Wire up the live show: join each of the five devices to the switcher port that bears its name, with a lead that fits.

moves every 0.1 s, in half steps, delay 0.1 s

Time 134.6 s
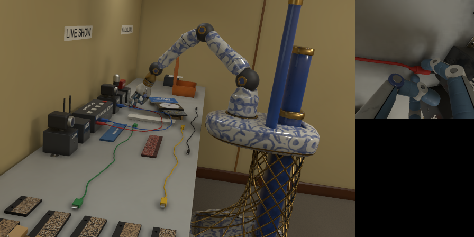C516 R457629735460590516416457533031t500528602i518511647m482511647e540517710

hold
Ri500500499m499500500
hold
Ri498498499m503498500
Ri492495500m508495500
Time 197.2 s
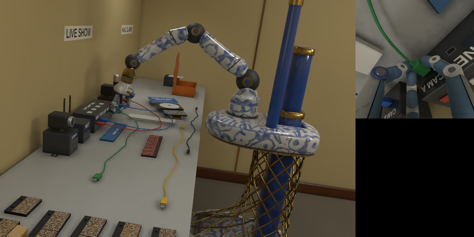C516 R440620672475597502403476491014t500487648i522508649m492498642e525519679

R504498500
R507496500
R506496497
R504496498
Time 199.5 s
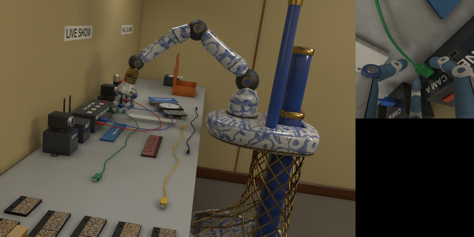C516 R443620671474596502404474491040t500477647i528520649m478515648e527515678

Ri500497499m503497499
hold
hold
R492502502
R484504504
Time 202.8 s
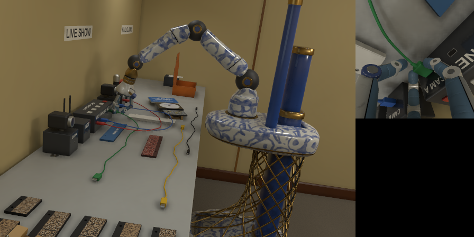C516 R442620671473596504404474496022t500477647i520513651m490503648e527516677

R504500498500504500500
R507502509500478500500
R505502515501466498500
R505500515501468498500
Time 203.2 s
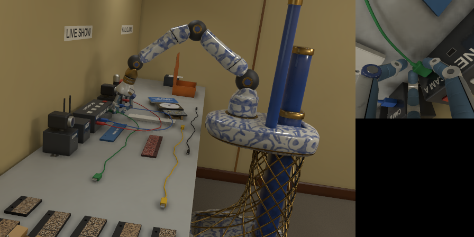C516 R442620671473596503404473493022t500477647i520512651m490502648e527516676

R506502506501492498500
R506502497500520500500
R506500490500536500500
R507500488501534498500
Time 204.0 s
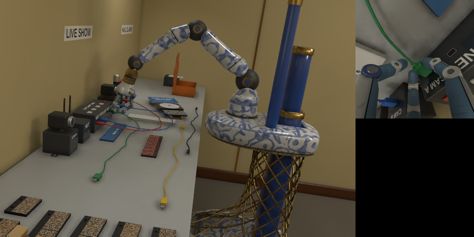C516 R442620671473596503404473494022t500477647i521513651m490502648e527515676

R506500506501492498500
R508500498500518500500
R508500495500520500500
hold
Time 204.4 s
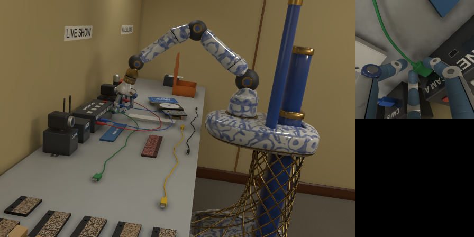C516 R442620671473596503404473492022t500477647i521513651m490502648e527515678

hold
R505500496501516498500
R505500491501530498500
R506500490501528498500
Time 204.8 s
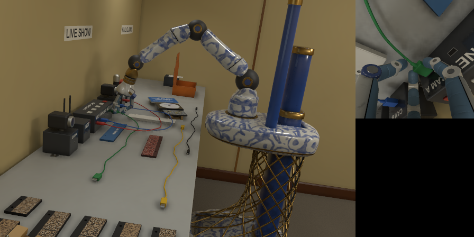C516 R442620671473596505404473500022t500477647i521512651m490502648e527515676

hold
R505502503500492500500
R506502510500474500500
R505500515501464498500
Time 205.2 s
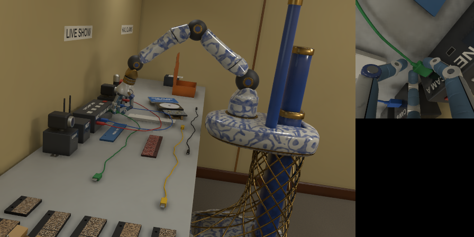C516 R443620670473596506404473504022t500477647i521513651m490502648e527515673

R506500517499462497500
R505500515498470499500
R506500510500480500500
R505500499501504498500
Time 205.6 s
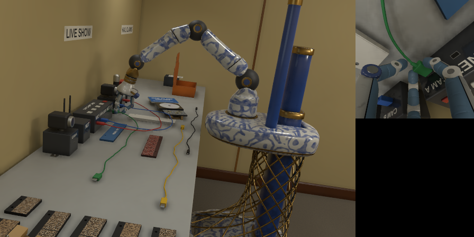C516 R443620673473596500406473481022t500477647i521512651m490502648e527515681

R505500491501526498500
R501500487500536500500
R501500487500536500500
R502498489500530500500
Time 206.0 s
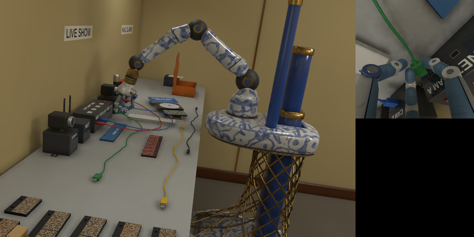C516 R444621671474596504404474498020t500477647i519512651m493494645e527515677

R502498492500520500500
R502500501500496500500
R501500510500474500500
R501500514500464500500
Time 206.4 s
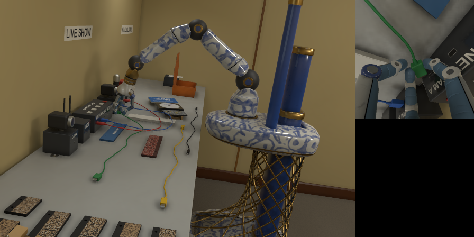C516 R444620670474596506404474504020t500477647i519513651m494494645e527514673

R501500514500464500500
R501500510500474500500
R500498504500488500500
R500498496500508500500
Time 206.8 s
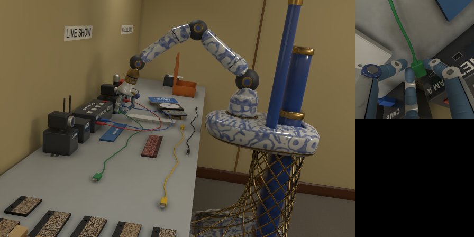C516 R444620673473596500405474483020t500477647i518513651m494493644e528515680

R501500491500524500500
R502500492500520500500
hold
R500498500500502500500
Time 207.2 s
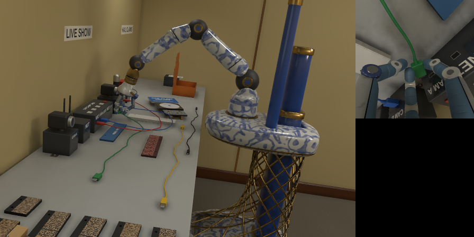C516 R444620671474596503404474493020t500477647i518513651m494493644e528514677

hold
hold
hold
hold
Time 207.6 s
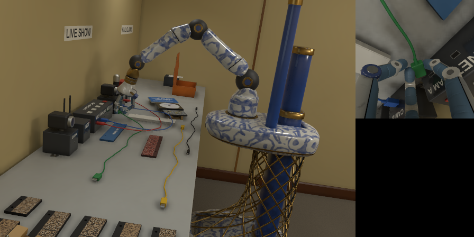C516 R444620671474596503404474494020t500477647i518513651m494493644e528514676

hold
hold
hold
hold
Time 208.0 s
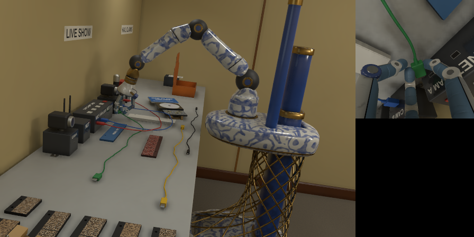C516 R444620671474596503404474494020t500477647i518514651m495493644e528514676

Rt500504500i490492494m504504500
Rt500515500i511500497m491505505
Ri516501497m487508507
Ri516500496m486509506
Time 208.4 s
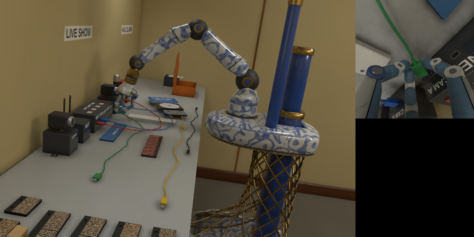C516 R444620671474596503404474494020t500488648i526512648m487497648e528514676

Ri502499497m497504501
Ri492499499m506503497
Ri489499501m509502497
Ri491499501m507502498
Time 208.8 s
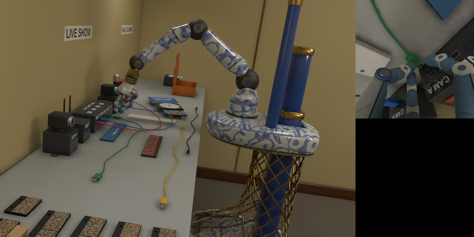C516 R444620671474596503404474494018t500492647i527512646m486502649e528514676

Rm504502499
Rm502501499
hold
hold
Rt500490500i508505500m489507499
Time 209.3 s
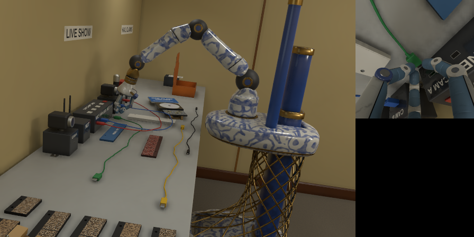C516 R444620671474596503404474494011t500492647i520511647m491504647e528514676

hold
Rt500493500
hold
hold
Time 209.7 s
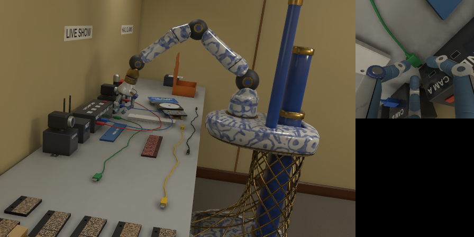C516 R444620671474596503404474494031t500483647i527516647m481511646e528514676

hold
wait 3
R503506506498506492500
R503514511497512482500
R501520510495514476500e471542513
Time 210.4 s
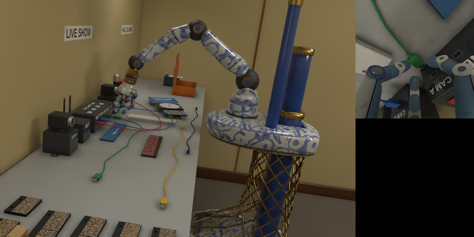C516 R445622672480598503402480498032t500483647i528516647m480511646e526517677

R500522507495514476500e469550514
R500522504497514477500e471550506
R499520502495512481500e475546499
R498516499495508488500e483532497
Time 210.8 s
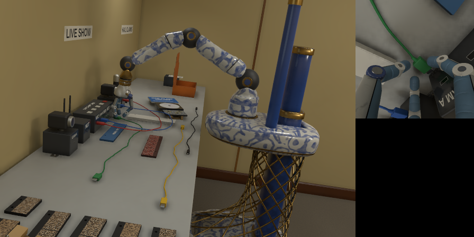C516 R445626673495600501400495508032t500483647i528516647m480511646e521525679

R500514500499504495500e491520499
R500508500
hold
hold
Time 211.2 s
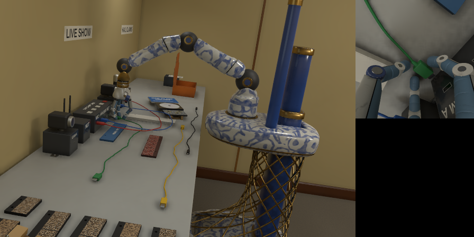C516 R445628673499600500401499510032t500483647i528516647m480511646e518530679

R502498501
R502496501
hold
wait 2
Rt500509500i492495500m512494500
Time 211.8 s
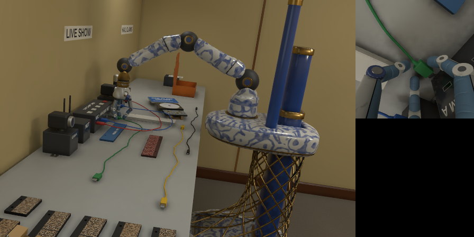C516 R445628673499600500401499510032t500483647i528516647m480511646e519529679

hold
hold
Ri496498500m505497500
Rt500504499i494497499m506496499
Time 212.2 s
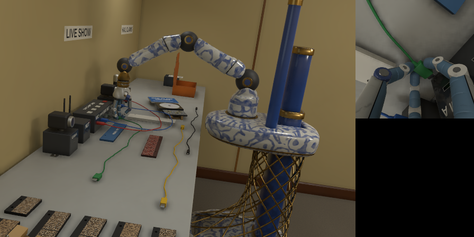C516 R445628673499600500401499510016t500490647i523513647m489507647e519529679

Rt500505498i492496498m508495498
Rt500506497i490496496m510495496
Rt500506496i488495495m511495494
Rt500507496i487494494m512497492
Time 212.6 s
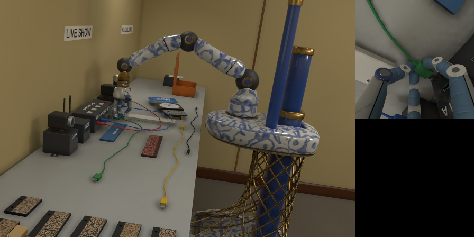C516 R445628673499600500401499510013t500492647i521512647m490504648e519529679

Rt500506495i486493492m512498491
hold
hold
R500488500
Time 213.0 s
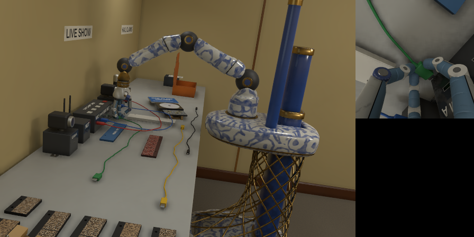C516 R445628673499600500401499510013t500492645i521512646m490504646e519529679

R500476500
R500462500
R500458500
R500472500
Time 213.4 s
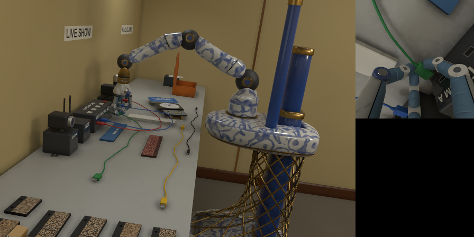C516 R445621673499600500401499510013t500492645i521512646m490504645e520526678

R500488500
R500498500
hold
R501500498500498500500
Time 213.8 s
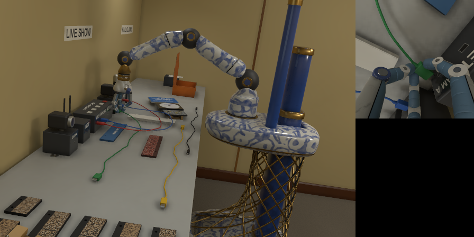C516 R445620673499600500401499510013t500492645i521512646m490504645e521525678

R502500497499492502500
R503500495498484503500
R506500494497480505500
R505500491497478505500
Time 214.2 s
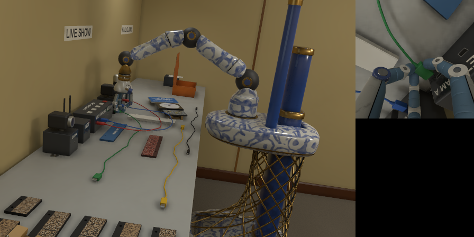C516 R446620672497600499400497501013t500492645i521512646m490504645e522524679

R503500490497482505500
R502500492498488503500
hold
hold
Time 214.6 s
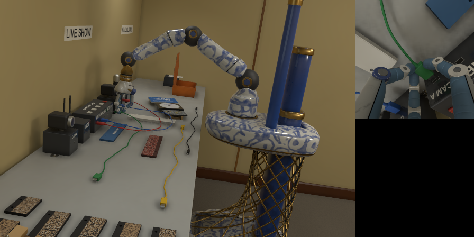C516 R446620671494600497401494491013t500492645i521512646m490504645e523523680

hold
R497500501
R494500503
R492502502
R493500500
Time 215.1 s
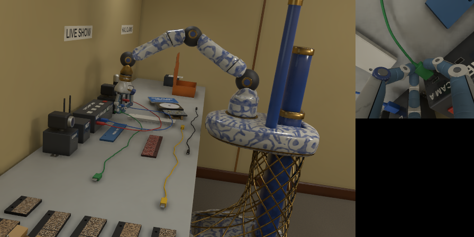C516 R446620671494600497401494491013t500492645i521512646m490504645e522523680

R493498500
R490498501
R487500502
R488500500
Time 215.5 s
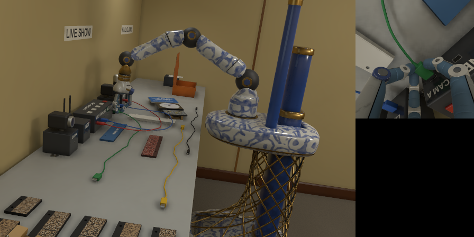C516 R444620671494600497401494491013t500492645i521512646m490504645e521525680

R493498500
Rt500500502i498500501m502502502
R497500501t500500504i497500502m503504503
Rt500500504i495499502m505506503
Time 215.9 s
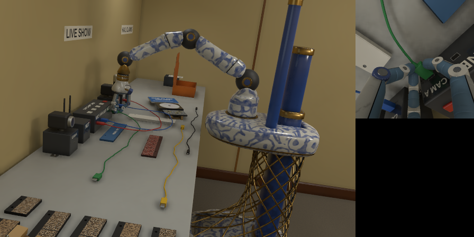C516 R443620671495600497401495491013t500492645i522512646m490503646e520526680

Rt500502503i493498501m507507502
Rt500503499i490497498m508506499
Rt500505496i489497495m510504496
R496500500500500504500
